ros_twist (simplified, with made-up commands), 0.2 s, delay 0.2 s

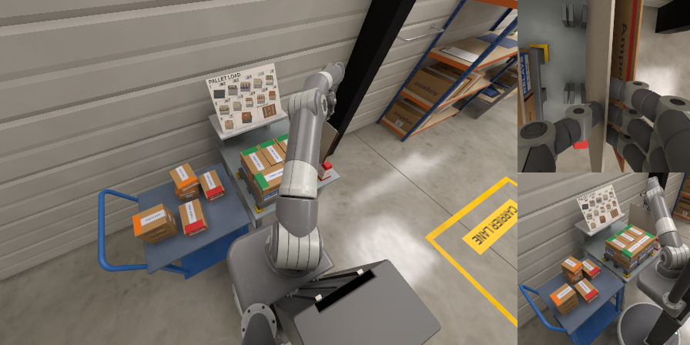R 630 -559 341, 11 -18 -98, 5 -98 19, 0, tips 0 -12 175, 30 9 177, 0 9 177, -30 8 178. Base. Camera 5 126 1002, 51 -24 -82, -42 -91 0

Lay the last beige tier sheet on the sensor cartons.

twist: {linear: {x: -0.003, y: 0.000, z: 0.114}, angular: {x: 0.00, y: 0.00, z: 0.00}}
gripper: {position: 0.000}
thumb: {thumb_x: 0.000, thumb_y: 0.000, thumb_z: 0.000}
index: {index_x: 0.000, index_y: 0.000, index_z: 0.000}
middle: {middle_x: 0.000, middle_y: 0.000, middle_z: 0.000}
ring: {ring_x: 0.000, ring_y: 0.000, ring_z: 0.000}
cmd_vel: {linear: {x: 0.000, y: 0.000}, angular: {z: 0.00}}
